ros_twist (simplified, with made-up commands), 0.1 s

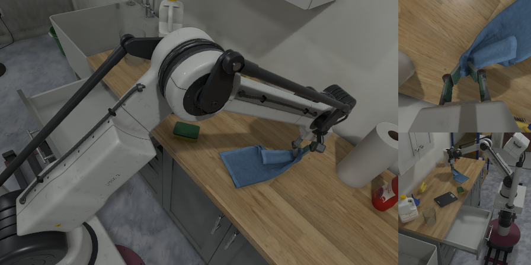R 799 -204 966, -1 0 -100, -68 73 0, 6. Base. Camera 137 -304 1633, 49 43 -76, 75 -65 11

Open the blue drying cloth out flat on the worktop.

twist: {linear: {x: 0.112, y: 0.017, z: -0.033}, angular: {x: -0.01, y: 0.02, z: -0.13}}
gripper: {position: 0.024}
cmd_vel: {linear: {x: 0.000, y: 0.000}, angular: {z: 0.00}}
